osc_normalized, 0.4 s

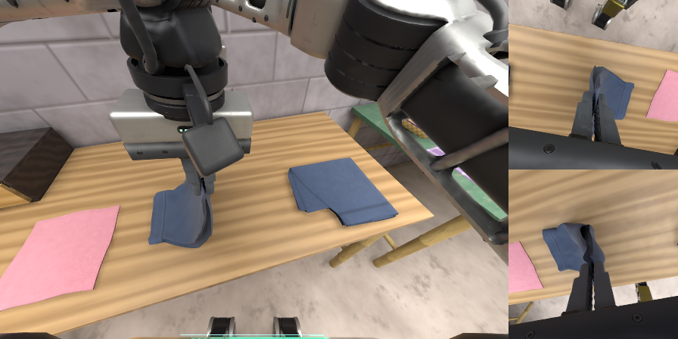R 493 121 1144, -2 11 -99, 20 -97 -11, 5. L 261 71 1145, -2 11 -99, -20 97 11, 5. Base. Head 0 48. Camera 119 0 1335, 67 0 -74, 0 -100 0

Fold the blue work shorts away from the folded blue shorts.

[-0.035, -0.006, 0.317, -0.021, 0.002, -0.132, 0.88, -0.030, 0.116, 0.318, -0.017, -0.006, -0.137, 0.87, 0.000, 0.000, 0.000, 0.000, 0.000]
